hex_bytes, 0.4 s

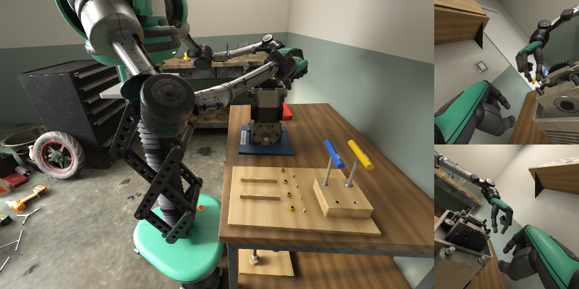R 252 203 747, 34 81 49, 40 -59 70, 7, tips 15 31 124, 15 62 125, 6 44 74, -10 40 66, -21 39 59. L 303 198 868, 26 81 -53, -31 59 75, 6, tips 15 -32 124, 15 -62 125, 6 -44 74, -10 -40 66, -22 -39 60. Base. Camera 1242, -3 51 86, 100 6 0

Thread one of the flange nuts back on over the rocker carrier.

7A87C076F813805803EF78008008008008008008008008008008008008008008007F8805804808806805EF4800800800800800800800800800800800800800800800800800800
